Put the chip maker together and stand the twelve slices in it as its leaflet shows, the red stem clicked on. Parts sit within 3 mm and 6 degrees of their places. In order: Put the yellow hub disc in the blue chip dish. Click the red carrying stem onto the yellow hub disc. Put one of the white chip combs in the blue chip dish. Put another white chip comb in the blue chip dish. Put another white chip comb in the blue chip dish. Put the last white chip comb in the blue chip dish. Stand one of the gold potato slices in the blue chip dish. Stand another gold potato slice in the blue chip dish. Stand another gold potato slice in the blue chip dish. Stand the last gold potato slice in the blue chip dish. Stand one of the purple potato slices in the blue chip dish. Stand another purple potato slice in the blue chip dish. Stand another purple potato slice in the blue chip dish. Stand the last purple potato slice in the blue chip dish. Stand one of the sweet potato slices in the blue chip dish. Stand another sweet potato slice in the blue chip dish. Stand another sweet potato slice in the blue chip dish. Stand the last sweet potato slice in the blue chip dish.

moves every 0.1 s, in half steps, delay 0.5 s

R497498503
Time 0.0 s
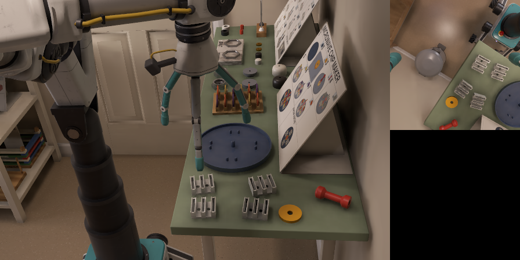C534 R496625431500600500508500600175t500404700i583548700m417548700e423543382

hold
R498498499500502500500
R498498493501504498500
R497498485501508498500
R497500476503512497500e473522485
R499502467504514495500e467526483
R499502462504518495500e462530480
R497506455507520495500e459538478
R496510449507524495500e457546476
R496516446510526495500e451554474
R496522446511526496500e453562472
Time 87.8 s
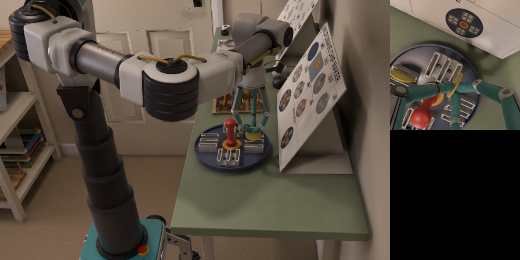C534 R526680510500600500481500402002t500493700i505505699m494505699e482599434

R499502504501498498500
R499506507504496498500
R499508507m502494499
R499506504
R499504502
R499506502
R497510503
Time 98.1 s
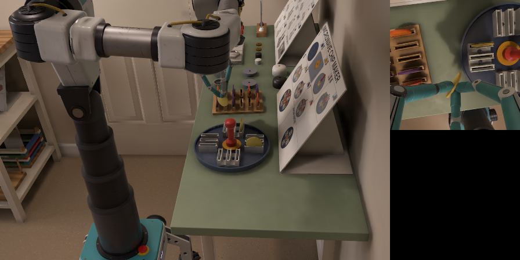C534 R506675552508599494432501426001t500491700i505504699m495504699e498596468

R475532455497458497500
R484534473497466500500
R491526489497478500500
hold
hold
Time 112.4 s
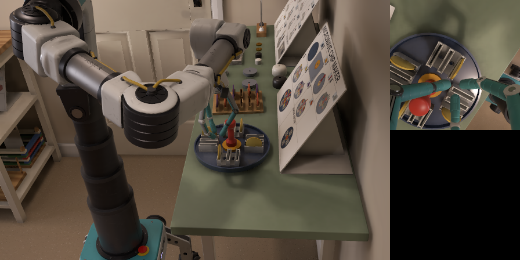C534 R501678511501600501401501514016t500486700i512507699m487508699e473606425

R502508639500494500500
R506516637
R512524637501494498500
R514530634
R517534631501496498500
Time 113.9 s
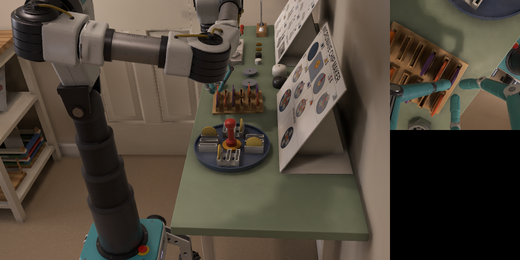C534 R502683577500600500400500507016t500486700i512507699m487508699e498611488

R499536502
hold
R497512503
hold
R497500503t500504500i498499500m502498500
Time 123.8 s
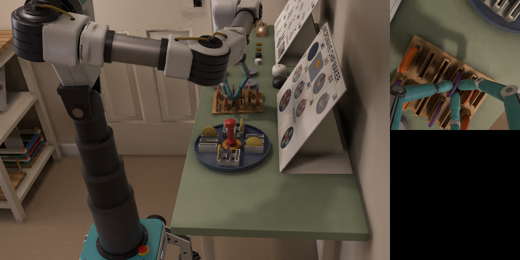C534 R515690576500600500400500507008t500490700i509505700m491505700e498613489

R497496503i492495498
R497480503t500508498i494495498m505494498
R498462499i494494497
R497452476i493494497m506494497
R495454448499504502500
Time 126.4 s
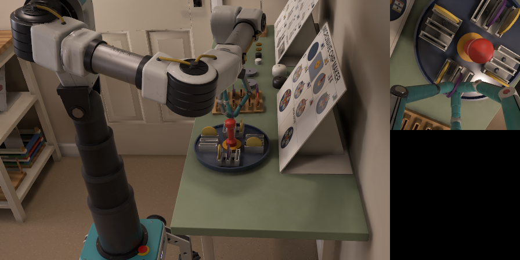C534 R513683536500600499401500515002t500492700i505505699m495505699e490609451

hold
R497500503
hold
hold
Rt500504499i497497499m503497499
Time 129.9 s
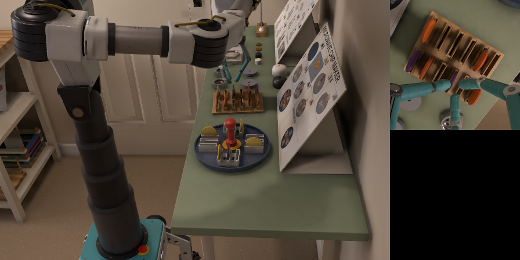C534 R516682591499600500400499507016t500485700i512507700m488507700e498609503

hold
R498500499
hold
hold
R497498500
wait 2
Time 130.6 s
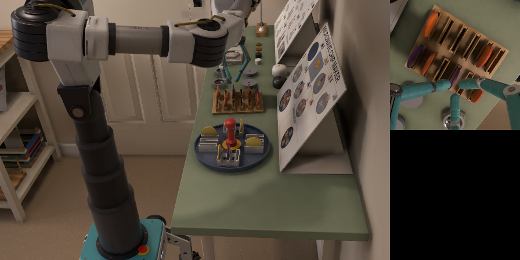C534 R516683592500600500400500507016t500485700i512507700m488507700e498609505

R497514503
R497530503
R497538503
R499534502
R499522502
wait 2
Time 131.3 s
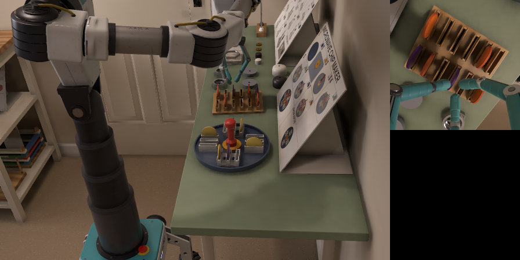C534 R516684592500600500400500507016t500485700i512507700m488507700e498610504

Rt500503500i497499500m503498500
Rt500505500i496498500m505497500
Rt500505500i496497500m505497500
Rt500505500i496497500m505497500
Rt500501500i495497500m505497500
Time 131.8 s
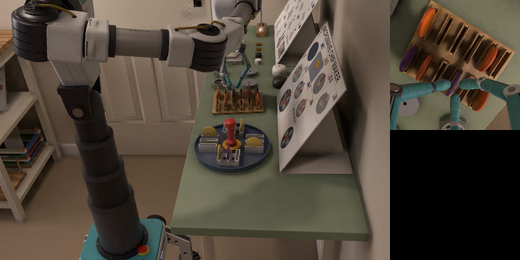C534 R516690592500600500400500507016t500485700i512507700m488507700e497613505

Rm500499499
Rt500504498i498498498m503497498
Rt500510497i494496497m508495497
R499494502t500509497m508495497
R499476502500498500500t500507498i494495497m507494497
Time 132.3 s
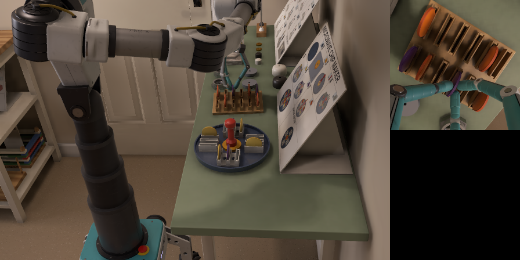C534 R516690592500600500400500507006t500490700i508505700m493505700e497613505

R498456496500494500500
R501450477500482500500i493495497m507494497
R505456451500470500500
R509466426500460500500
R511474407499454502500
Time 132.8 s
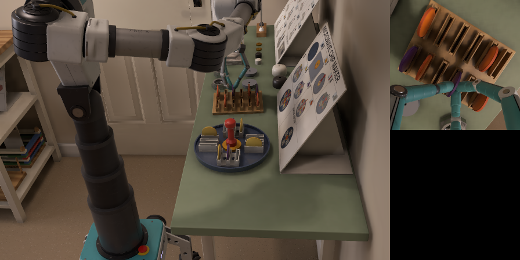C534 R516690592500600500400500507002t500492699i506504700m495504700e497613505

R512478397499450502500
R512478394499448502500
R512480394498448499500
R512480394498448499500
R512480394500448500500
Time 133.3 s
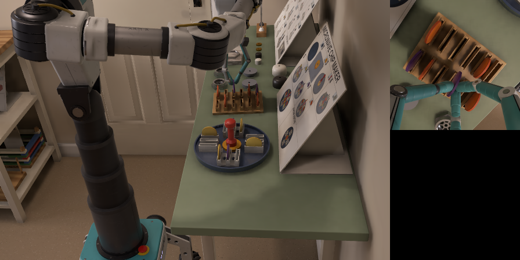C534 R517682586500600501400500494002t500491700i505504699m495504700e499608498

R513480395499448502500
R513480395499448502500
R513480395499448502500
R513480395499448502500
R513480395499448502500
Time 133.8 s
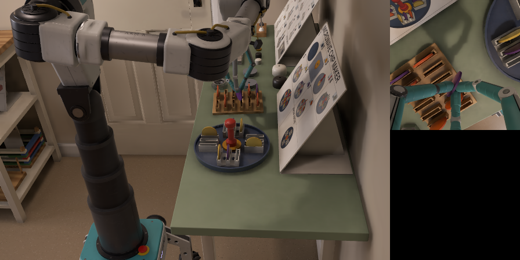C534 R520679565500600500408501460002t500491700i505504699m495504700e499605478

R512482397497448500500
R512486400498448499500
R511494407500448500500
R509504416500448500500
R508520430499448502500
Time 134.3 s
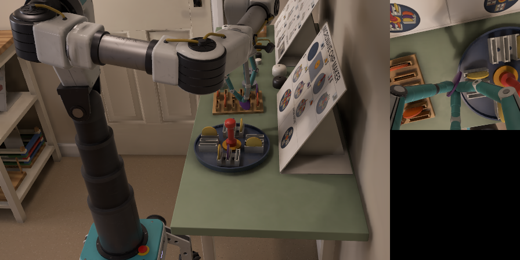C534 R523675544500600501428500431002t500491700i505504699m495504700e495602460

R506534444499450502500
R503542463499458502500
R503542479500466500500
R501528493
R498516499
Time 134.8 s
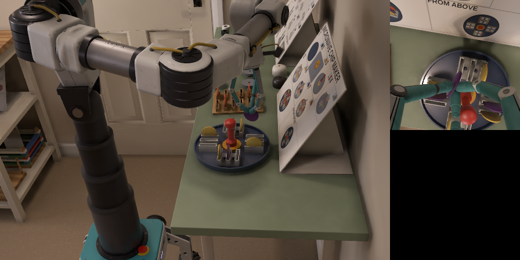C534 R526673525500600500456500410002t500491700i505504699m495504700e488599444

R499504502498496499500
hold
hold
hold
hold
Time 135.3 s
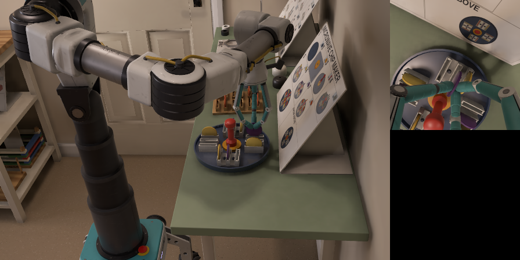C534 R527680517499600500483500401002t500491700i505504699m495504700e485602439

R497498503
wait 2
R496506505
R496514505
R496520505500502500500
R496522505
R497526503
R497528503
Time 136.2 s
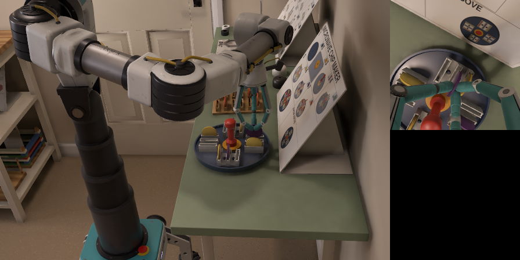C534 R527681516500600500485500401002t500491700i505504699m495504700e485602439

R499522502
hold
hold
hold
hold
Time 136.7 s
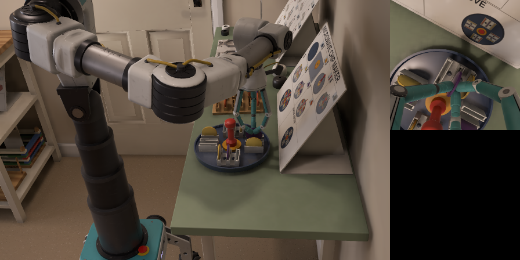C534 R527685517500600500484500401002t500491700i505504699m495504700e485604439

Rt500504499i497497499m504497499
Rt500499500i500500501m500500501
Ri501500500m499500500
Rt500498499i501501499m498501499
Rt500498500i502501499m498501499
Rt500498500i503501500m497501500
Rt500497500i504502500m495502500
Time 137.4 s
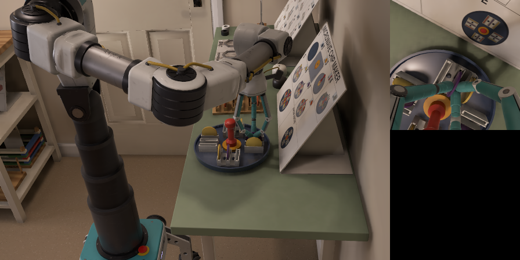C534 R527688517500600500484500401002t500491700i506504699m495504700e485606440

Rt500499500i503501500
hold
Rm499500500
R497486503i501500500
R497466503500504500500
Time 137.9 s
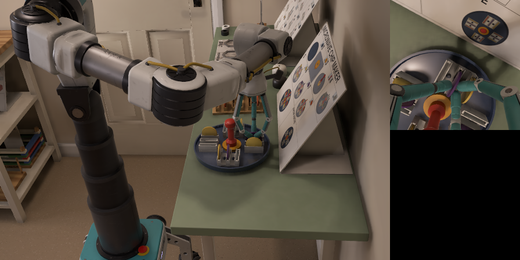C534 R527688517500600500484500401008t500488700i508506699m492506700e485606440

R499444507501514498500t500499500m499500500
R501432514500528500500i501500500
R501436533500538500500
R504450556500546500500
R507468577500548500500
R510484593500550500500
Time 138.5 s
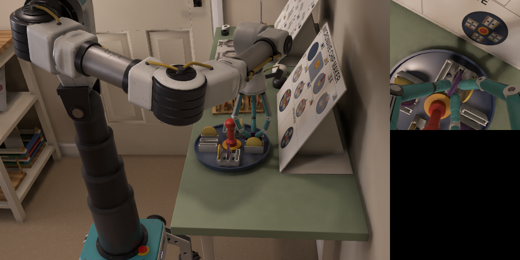C534 R527687517500600500483500401014t500487700i512507699m488507700e485605440

R512492603498550499500
R512496608498552499500
R514498610498552499500
R513500611501550498500
R511500610501550498500
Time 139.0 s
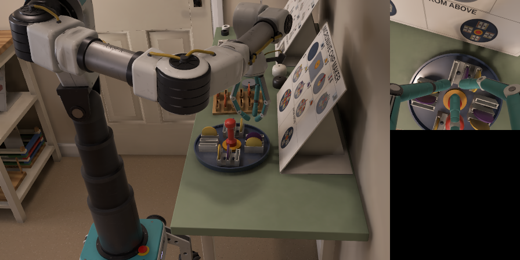C534 R528676524500600500460500408016t500486700i512507699m488507700e488601444

R511500610501550498500
R511500610501550498500
R511500610501550498500
R511500610501550498500
R512500608498552499500
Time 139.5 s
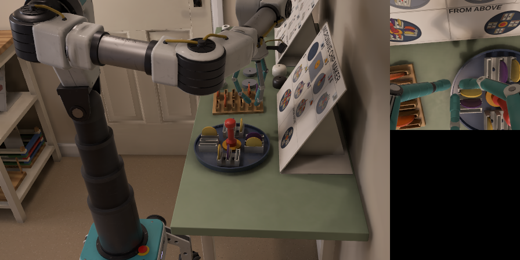C534 R531675544500600500431500428016t500486700i512507699m488507700e496602463

R512502608498552499500
R512504605500552497500
R509512597501550498500
R508522586501548498500
R506532566501544498500
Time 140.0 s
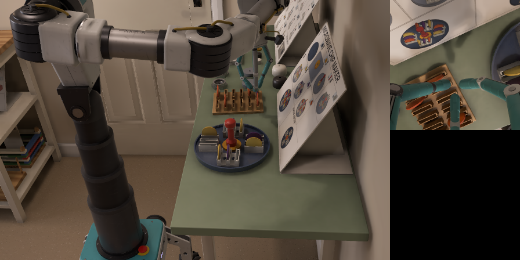C534 R533676565500600500411500455016t500486700i512507699m488507700e500603483

R505536544501538498500
R500532524501528498500
hold
hold
hold
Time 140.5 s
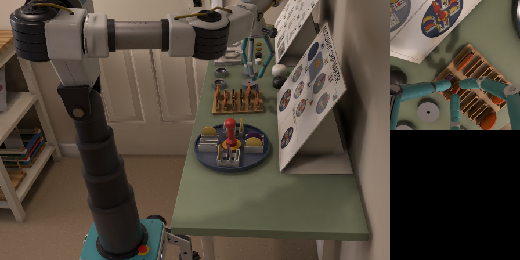C534 R536678585500600500401500488016t500486700i512507699m488507700e499603504

R499500502
hold
hold
R497514500
R498530499
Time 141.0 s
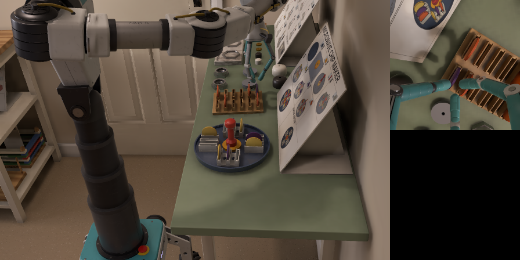C534 R536683591500600500400500507016t500486700i512507699m488507700e497606510

R498540499
R498534499
R497522500
hold
hold
Rt500503500i498499500m503498500
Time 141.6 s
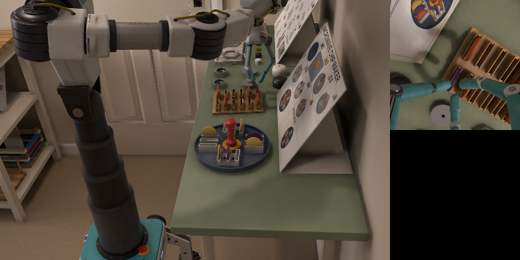C534 R536686591500600500400500507016t500486700i512507699m488507700e497607510

Rt500505500i496498500m505497500
Rt500505500i496498500
Rt500505500i496498500m505497500
Rt500501500i496498500m501499500
Ri496497500
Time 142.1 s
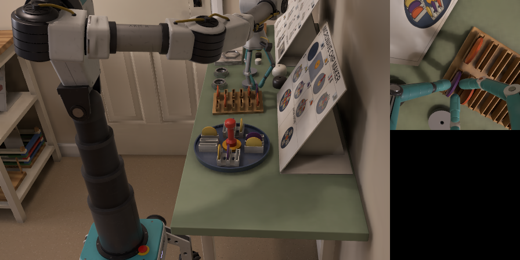C534 R536690591500600500400500507016t500486700i512507699m488507700e497610510

Rt500500499i495497500
Rt500504499i498498499m503498499
Rt500509497i494496497m508495497
hold
R499494502i495495497
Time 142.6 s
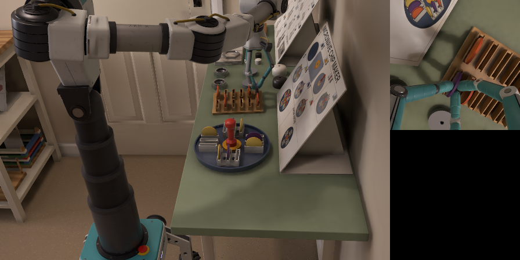C534 R536690591500600500400500507006t500490700i507505700m492505700e497610510

R499476502498498499500t500506498m506495497
R499452502498494499500i495494497
R496426499500482500500
R492410493500470500500
R482416474500460500500
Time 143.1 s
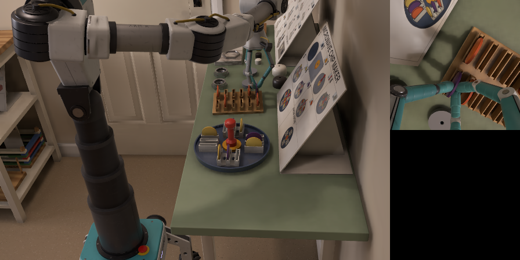C534 R536690591500600500400500507002t500492699i505504700m494504700e497610510

R468432454500452500500
R454454431499450502500m505494498
R444468415499448502500
R438482404499448502500
R434490396499448502500
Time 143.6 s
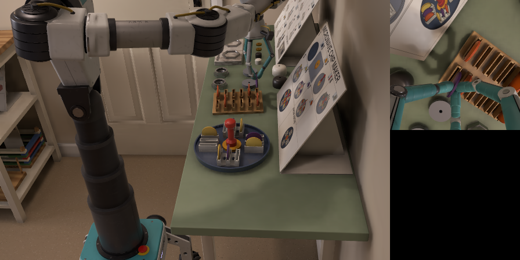C534 R536679590501600500400501497002t500491700i505504699m495504699e498605509

R431496393499448502500
R430496392499448502500
R428496393499448502500
R430496395499448502500
R430498395499448502500
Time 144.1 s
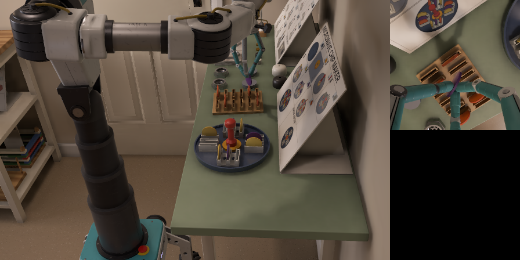C534 R527671575501600500407501463002t500491700i505504699m494504700e500601492

R430498395499448502500
R430498395499448502500i496494498m504494498
R431498396499448502500
R434504401497448503500
R439512408497448503500
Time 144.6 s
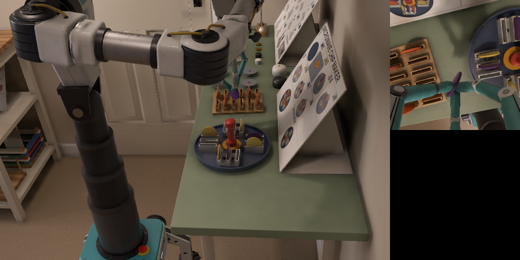C534 R514671554501600501426501433002t500491700i505504699m494504700e498601468

R447528423497448503500
R457542437499450502500
R470550458499456502500
R481550476499466502500
R491536489499478502500
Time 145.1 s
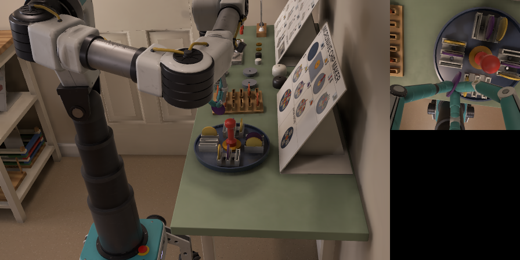C534 R501671533501600501454501411002t500491700i505503699m494503700e489600446

hold
hold
hold
hold
R497506503
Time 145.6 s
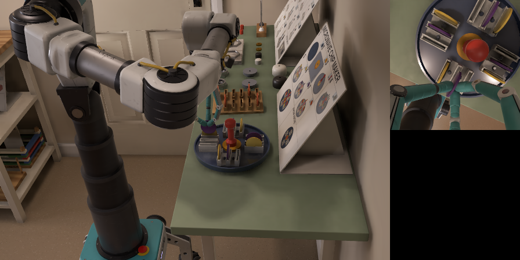C534 R495680522500600500483500402002t500491700i505503699m494503700e482603434

R496514505
R496520505
R497522503
R499526502
R499528502
R497522503501500498500
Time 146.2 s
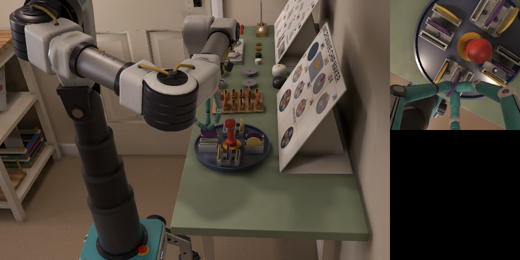C534 R494682521500600500486500401002t500491700i505503699m494503700e481605434

R497514503
hold
hold
R499498502
hold
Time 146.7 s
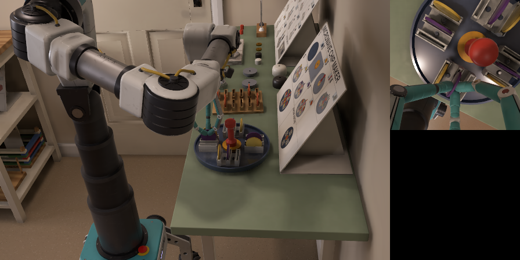C534 R494687522499600500486500401002t500491700i505503699m494503700e481607434

Rt500505498i497496498m503496498
Rt500502499i499498499m501499499
Rt500499500i501500500m499500500
Rt500499500i501501500m499501500
Rt500498500i502501500m498501500
Rt500498500i503501500m497501500
Rt500496500i504502500m496502500
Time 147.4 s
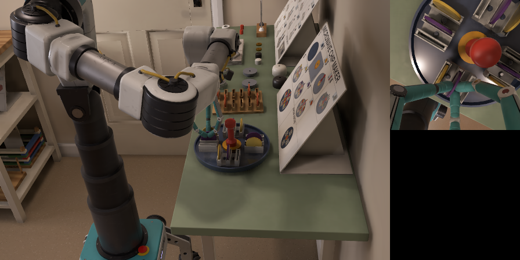C534 R494688522500600501486501401002t500491700i505503699m494503699e480608434

Rt500498500i504502500m496502500
Rm498501500
Rt500501500
R497494503
R497476503500504500500
